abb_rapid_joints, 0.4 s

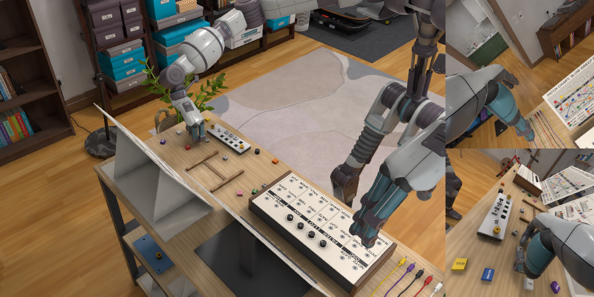R joints 73 52 -76 69 115 -66 -86, 707 -358 6, 0 0 -100, 2 100 0, 7, tips 24 38 133, 26 78 135, 9 54 93. L joints 99 64 -59 88 73 -81 20, 771 487 483, 0 0 -100, -100 0 0, 119, tips 22 14 152, 30 -130 154, 6 -130 154. Torso joints 533. Base. Camera 1186 668 936, -38 -65 -66, -86 52 -1
T_ROB_R: MoveAbsJ [73.2,51.5,-75.6,68.9,114.6,-66.0,-86.0], vmax, fine, tool0;
T_ROB_R: g_MoveTo 7.4;
T_ROB_R: Set_thumb [24.3,38.4,133.3];
T_ROB_R: Set_index [26.4,78.0,135.1];
T_ROB_R: Set_middle [9.0,54.5,92.8];
T_ROB_L: MoveAbsJ [98.9,64.0,-59.5,87.9,72.8,-80.5,20.4], vmax, fine, tool0;
T_ROB_L: g_MoveTo 119.0;
T_ROB_L: Set_thumb [21.5,13.5,151.9];
T_ROB_L: Set_index [29.9,-129.7,153.6];
T_ROB_L: Set_middle [5.8,-130.2,154.5];
Set_torso [533.2];
Set_base [0.0,0.0,0.0];

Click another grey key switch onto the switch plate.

T_ROB_R: MoveAbsJ [73.2,51.6,-75.6,69.0,114.5,-66.0,-86.0], vmax, fine, tool0;
T_ROB_R: g_MoveTo 2.0;
T_ROB_R: Set_thumb [24.3,42.4,133.3];
T_ROB_R: Set_index [26.4,73.0,135.1];
T_ROB_R: Set_middle [9.0,54.6,92.1];
Set_base [0.0,0.1,0.0];
